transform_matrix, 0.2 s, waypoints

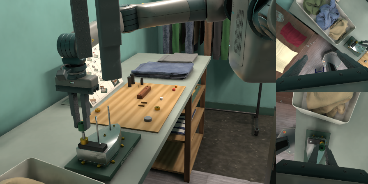R 617 93 158, 0 0 -100, 96 -26 0, 25. L 444 480 470, 0 0 -100, 50 -86 0, 128. Base. Camera 338 871 565, 11 -93 -35, -99 -10 -4
right matrix: 0.265 0.964 0.000 0.617 0.964 -0.265 -0.002 0.093 -0.002 0.001 -1.000 0.158; gripper: 0.025
left matrix: 0.864 0.503 -0.001 0.444 0.503 -0.864 -0.003 0.480 -0.002 0.002 -1.000 0.470; gripper: 0.128
base: 0.000 0.000 0.000

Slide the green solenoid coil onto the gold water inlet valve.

right matrix: 0.264 0.964 -0.004 0.617 0.964 -0.264 0.004 0.094 0.003 -0.005 -1.000 0.147; gripper: 0.015
left matrix: 0.865 0.503 0.000 0.444 0.503 -0.865 -0.002 0.480 -0.002 0.002 -1.000 0.470
